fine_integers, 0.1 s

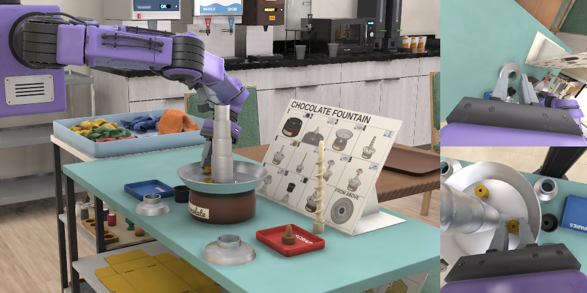R 498 -194 118, -46 -20 -87, -41 91 1, 25. L 684 111 229, 9 -53 -84, 15 -83 54, 26. Base. Camera -310 -1543 537, 51 83 -23, 85 -53 0
49841,-19368,11812,5470,-25665,1373,2514,68405,11101,22851,25635,2317,609,2574,0,0,0

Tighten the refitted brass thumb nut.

49954,-19512,11699,222,-26233,48,3614,68424,11101,22893,25635,2317,607,2574,1,0,-2
